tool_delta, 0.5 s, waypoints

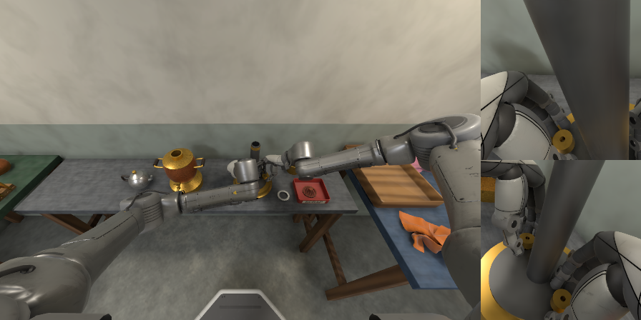R 114 632 498, -20 96 -17, -65 0 76, 26, tips 15 31 133, 26 73 135, 7 73 135, -11 69 131. L 7 629 500, 22 96 17, 63 -1 -77, 30, tips 15 -28 134, 24 -74 136, 6 -74 136, -11 -74 131. Base. Head 0 46. Camera 684, 0 72 69, 100 0 0

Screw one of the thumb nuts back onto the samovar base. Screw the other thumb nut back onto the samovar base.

R497502498505500482502t500500500i500500500m500502501r500503500 L500500501506499481501t500501500m500499500r500501500 B500500500
